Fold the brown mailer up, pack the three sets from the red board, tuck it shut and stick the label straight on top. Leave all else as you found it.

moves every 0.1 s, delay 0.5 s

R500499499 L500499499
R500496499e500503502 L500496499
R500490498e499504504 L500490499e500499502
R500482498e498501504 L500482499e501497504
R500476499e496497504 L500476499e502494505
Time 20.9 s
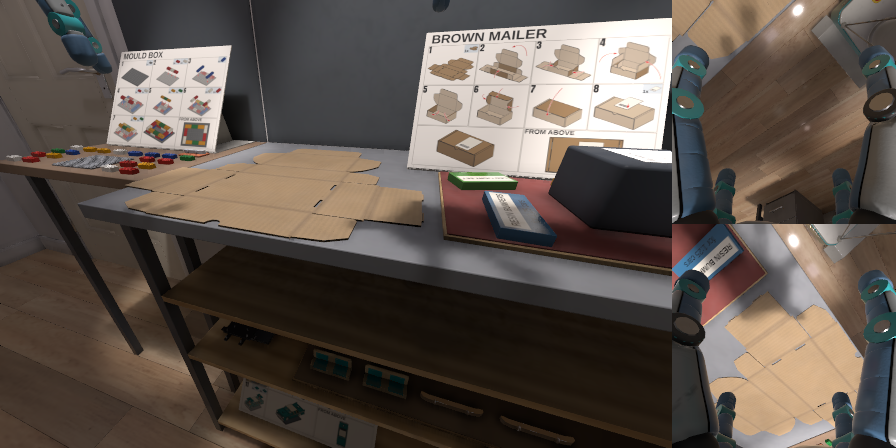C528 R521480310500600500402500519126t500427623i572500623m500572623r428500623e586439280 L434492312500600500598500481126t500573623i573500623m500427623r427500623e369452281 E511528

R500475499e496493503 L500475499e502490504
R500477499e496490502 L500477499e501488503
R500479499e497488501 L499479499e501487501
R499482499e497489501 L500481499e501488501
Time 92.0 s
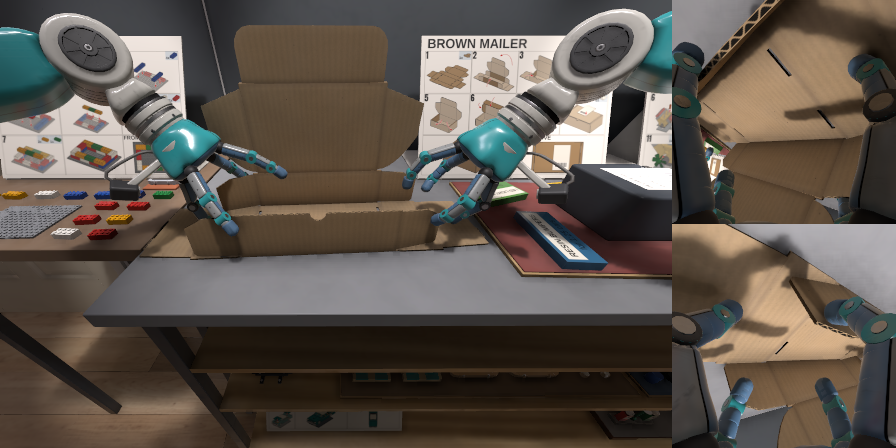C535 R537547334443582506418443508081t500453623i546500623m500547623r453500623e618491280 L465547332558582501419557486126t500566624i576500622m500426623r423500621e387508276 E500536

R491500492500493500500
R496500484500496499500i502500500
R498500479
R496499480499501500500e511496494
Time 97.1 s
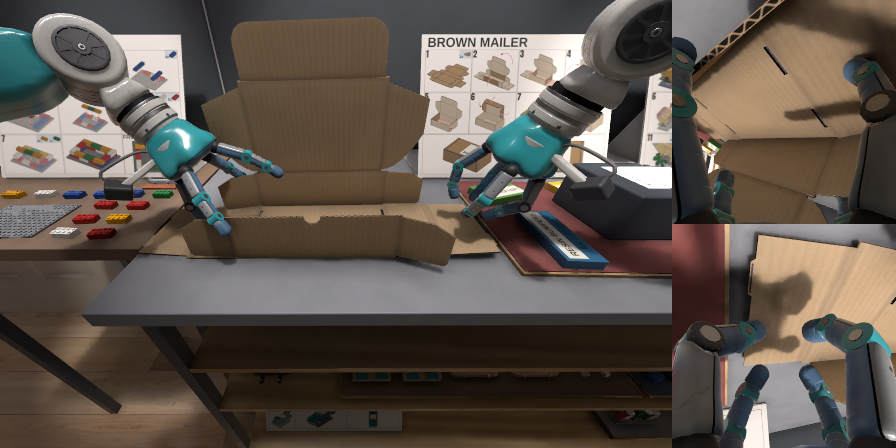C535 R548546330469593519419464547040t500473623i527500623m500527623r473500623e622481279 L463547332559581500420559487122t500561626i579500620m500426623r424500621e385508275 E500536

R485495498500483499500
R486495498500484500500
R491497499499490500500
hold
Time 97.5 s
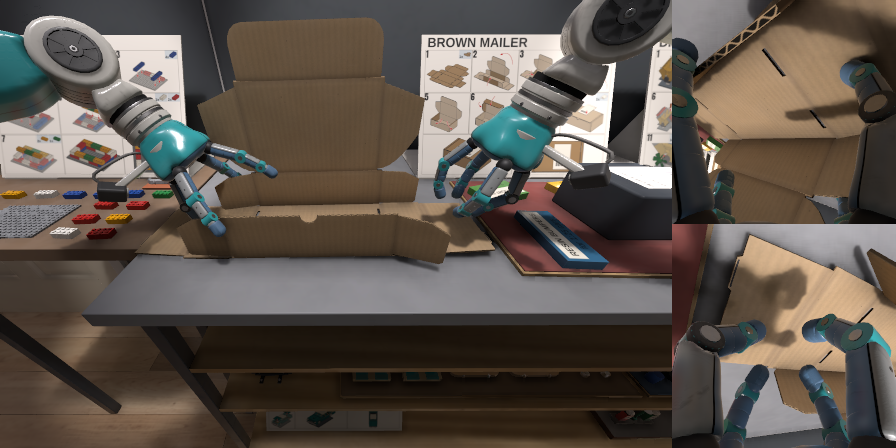C535 R542544329466593510410464524040t500473623i527500623m500527623r473500623e618481283 L462547332559581501420559486121t500560626i579500620m500426623r424500621e385508275 E500536

hold
hold
Rt500492500i508500500m500508500r491500500
Rt500483500i517500500m500517500r483500500
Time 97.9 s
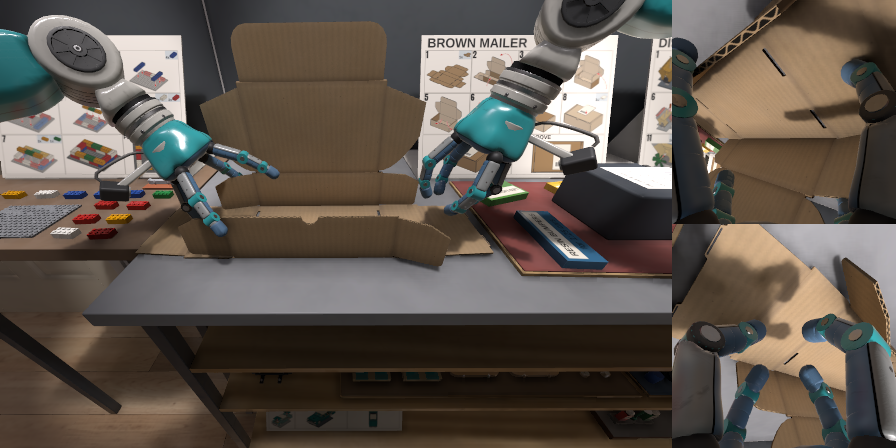C535 R536542327465594501406465502040t500473623i527500623m500527623r473500623e613481286 L462547332558581501420558486122t500561626i579500620m500426623r424500621e386508275 E500536

Rt500477500i524500500m500524500r476500500
Rt500474500i527500500m500527500r473500500
Rt500474500i528500500m500528500r472500500
Rt500476498i527500497m500527497r472500497
Rt500474491i527500491m500527491r473500491
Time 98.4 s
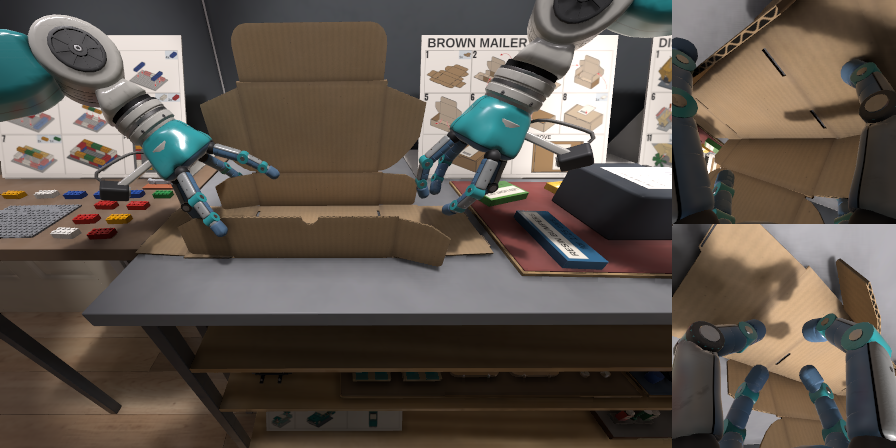C535 R536542327466594500406466501049t500468623i531500623m500531623r469500623e613481286 L462547332558581501420558486122t500561626i579500620m500426623r424500621e386508275 E500536

Rt500475485i527500485m500527485r473500485
Rt500475482i528500480m500528480r473500480
Rt500480483i522500482m500522482r479500482
hold
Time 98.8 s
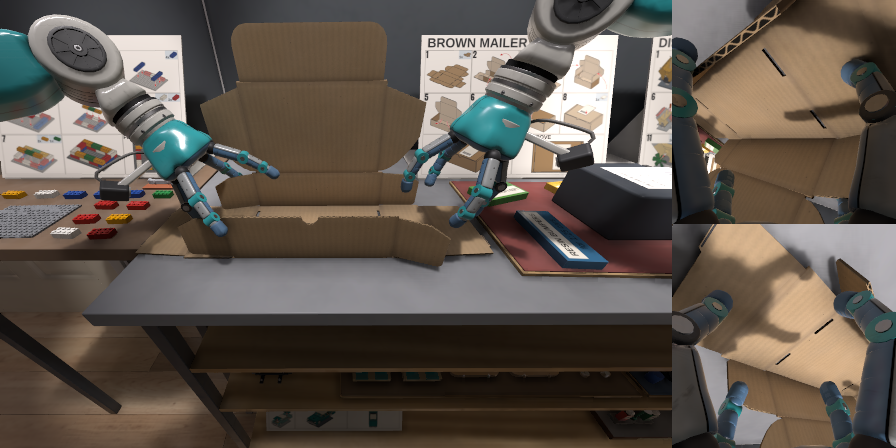C535 R536542327466594500406466502114t500436624i564500624m500564624r436500624e613481286 L462547332558581501420558486122t500561626i579500620m500426623r424500621e386508275 E500536

hold
hold
R495511503500499500500t500500499i500500499m500500499r498500498e496503502
R490521504500498500500t500500501r498500498
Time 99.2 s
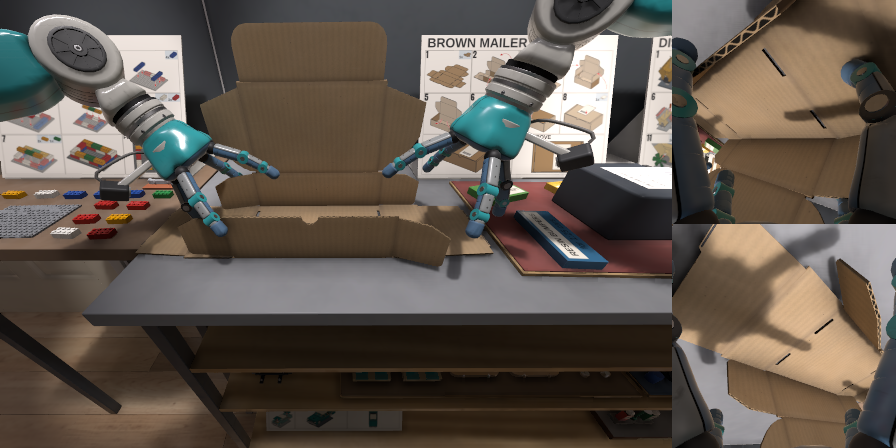C535 R536542327466594500406466502126t500403607i597500607m500597607r403500607e613481286 L462547332558581501420558486122t500561626i579500620m500426623r424500621e386508275 E500536

R484519504
R481511503t500501501i499500501m500499501r503500503
R487503502t500503503i499500501m500499501
R496498502500500501500t500505503i496500504m500496504r503500503
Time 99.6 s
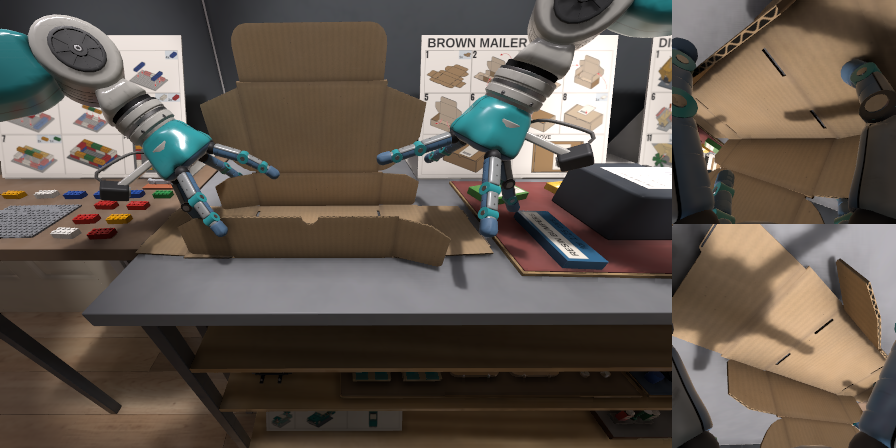C535 R536542327466594501406466501126t500396600i604500600m500604600r398500602e613482286 L462547332558581501420558486122t500561626i579500620m500426623r424500621e386508275 E500536

R500496502500500502500t500505503i501500499m500501499r499500499
R501497502500500502500t500504502i498500501m500498501r502500501
R501497502500500502500t500504504i495500503m500495503r505500504
R501497502500500502500t500508507i495500503m500495503r506500504
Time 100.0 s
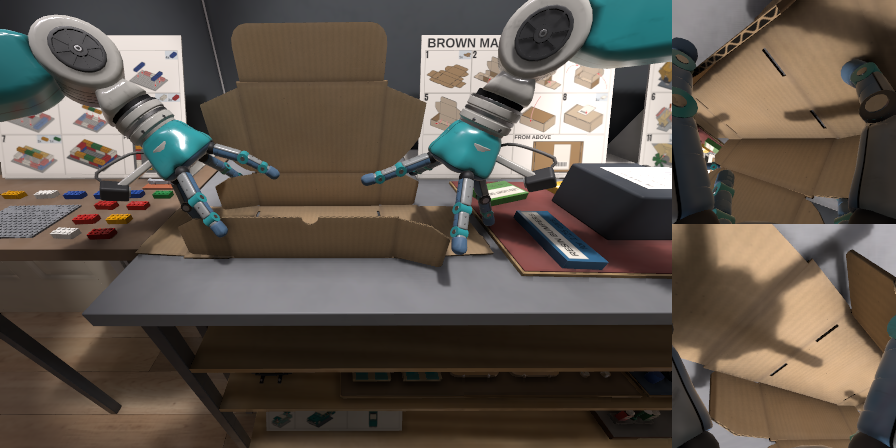C535 R529549328465594500406465500126t500399603i600500604m500600604r399500603e607485289 L462547332558581501420558486122t500561626i579500620m500426623r424500621e386508275 E500536

R500497502500500502500t500506505i499500500m500499500r501500500
R500497502t500507505i502500497m500502497r498500497
R500497502500500501500t500507505i503500496m500503496r497500496
R501497502500500502500t500506504i503500496m500503496r497500496
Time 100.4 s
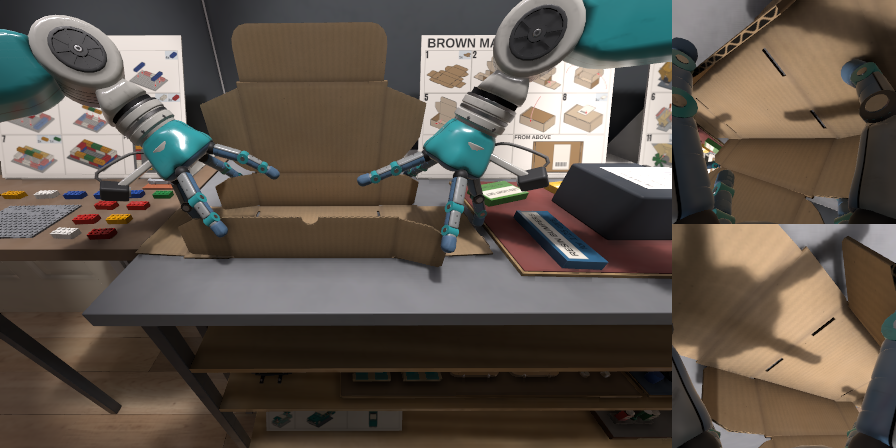C535 R529548329463593500407463500126t500404607i596500609m500596609r403500608e608485288 L462547332558581501420558486122t500561626i579500620m500426623r424500621e386508275 E500536

R501497502500500502500t500506504i510500491m500510491r492500493
R500497502500500502500t500509506i515500486m500515486r485500486
R500498502500500502500t500503501i509500491m500509491r490500491
R500499502t500510503i495500504m500495504r504500503
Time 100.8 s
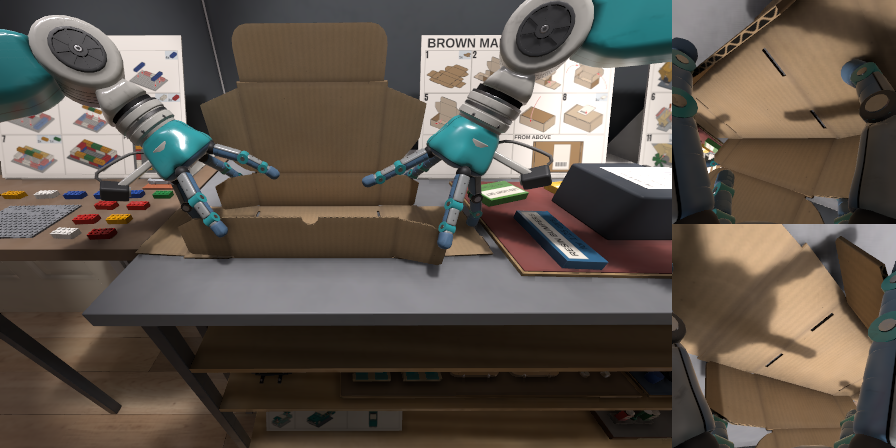C535 R530547329461592500408461500126t500412613i590500614m500590614r410500614e609485288 L462547332558581501420558486122t500561626i579500620m500426623r424500621e386508275 E500536

R500499502499500502500t500504502i494500505m500495504r506500504
R500499502t500506503i487500509m500488509r507500505
R500500502500500502500i489500507m500489507r501500499
Rt500504501i489500507m500489507
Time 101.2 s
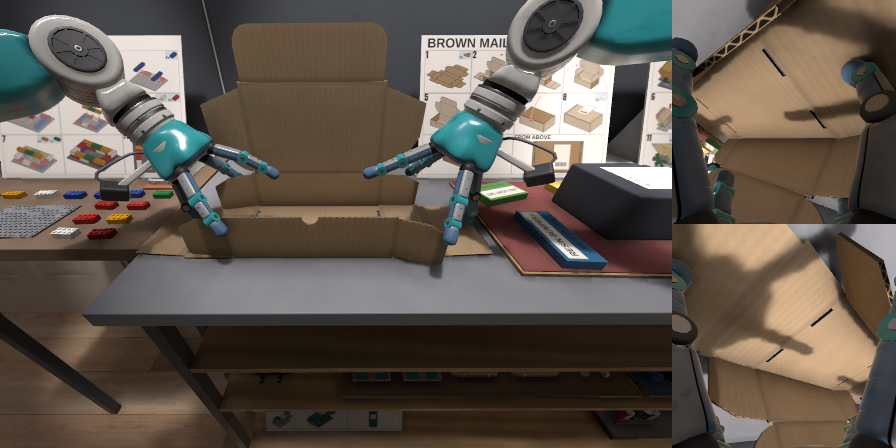C535 R530546330458591500409458500126t500422620i600500605m500599606r401500606e610486287 L462547332558581501420558486122t500561626i579500620m500426623r424500621e386508275 E500536

R500500501500500502500t500502500i489500507m500492505r497500496
Ri488500508m500487508r497500496
R499500501500500502500i498500502m500488507r486500486
Ri503500498m500488505
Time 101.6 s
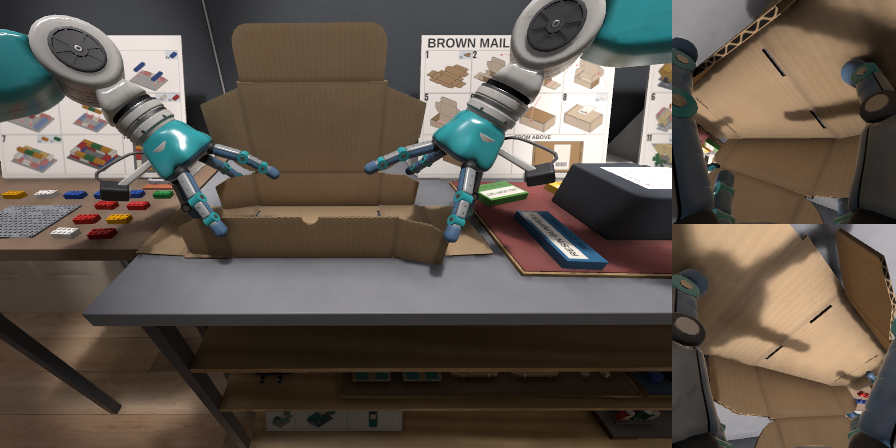C535 R530546330456590500410456500126t500428623i590500612m500591612r409500613e611486287 L462547332558581501420558486122t500561626i579500620m500426623r424500621e386508275 E500536

R499501501500500502500t500501500m500488502
Rt500489496m500487500r493500492
R500500501500500502500m500489500
Rm500489500
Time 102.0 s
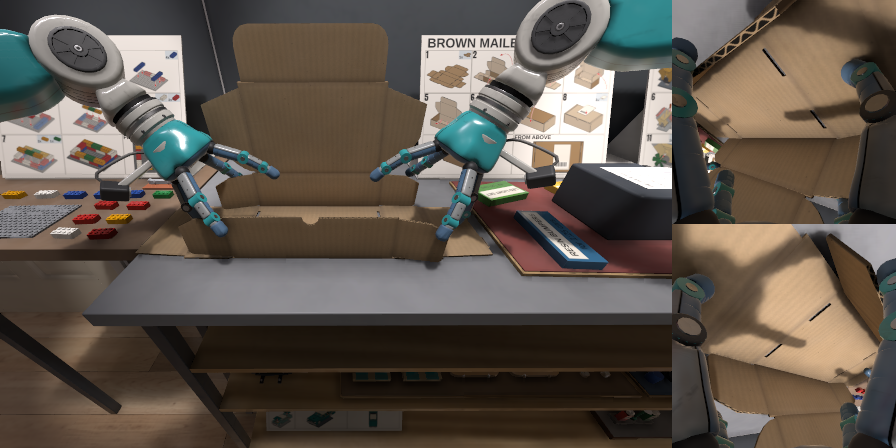C535 R530546330454589500411454500126t500431623i579500620m500578620r409500613e611487286 L462547332558581501420558486122t500561625i579500620m500426623r424500621e386508275 E500536

Rm500489500
R499500501t500508503i495500502m500497500r499500499
Rt500520506i483500507m500488500r506500506
Rt500530507i467500510m500474498r517500515
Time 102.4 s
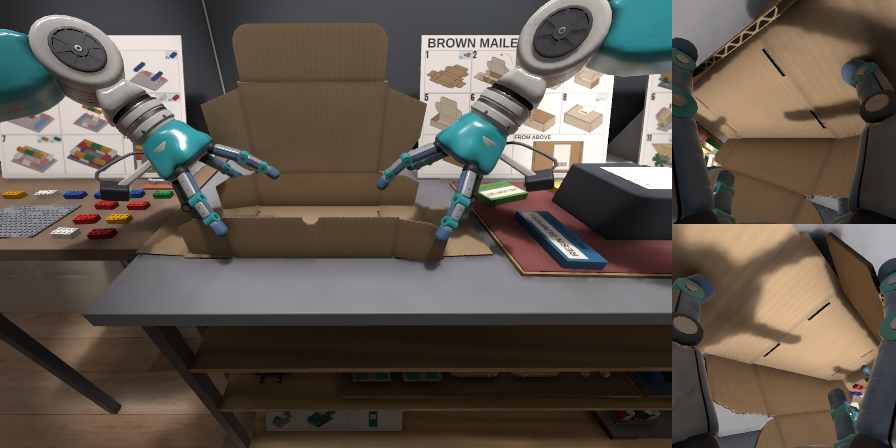C535 R530546330451587500413451499123t500425621i583500617m500562623r399500603e612488285 L462547332558581501420558486122t500561625i579500620m500426623r424500621e386508275 E500536

Rt500535503i454500507m500460491r529500520
Rt500526501i460500503r528500517
Rt500521495i463500496m500477489r538500511
Rt500524489i468500488m500481490r544500505
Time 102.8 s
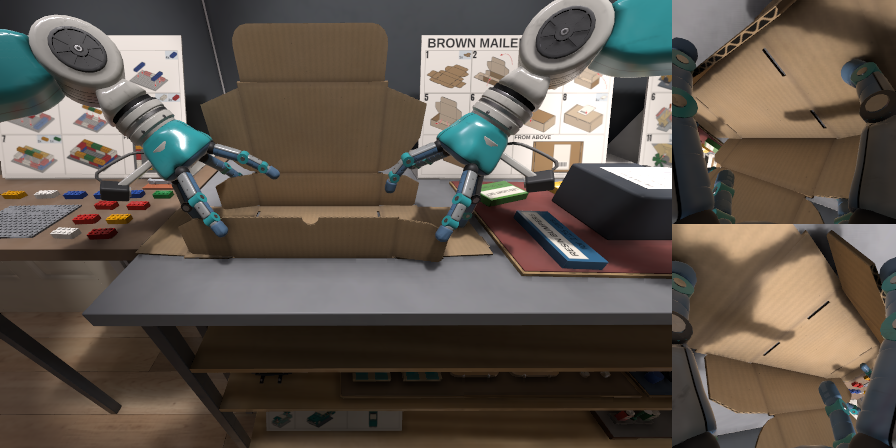C535 R530546330450587500413450499114t500425621i581500618m500552623r398500603e612488285 L462547332558581501420558486122t500561625i579500620m500426623r424500621e386508275 E500536

Rt500497498i503500496m500525508r519500500
Rt500481502i525500499m500538512r517500494
Rt500476503i535500501m500538509r508500493
Ri528500498r507500494
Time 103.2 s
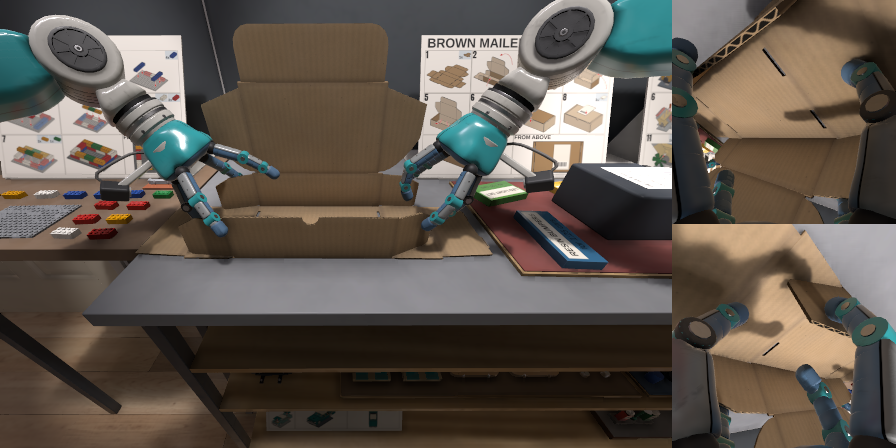C535 R530546330450587500413450499038t500463626i538500627m500515616r426500623e612488285 L462547332558581501420558486122t500561625i579500620m500426623r424500621e386508275 E500536

Ri517500498r502500497
Ri500500501r500500499
Ri492500502
Ri491500502r499500501
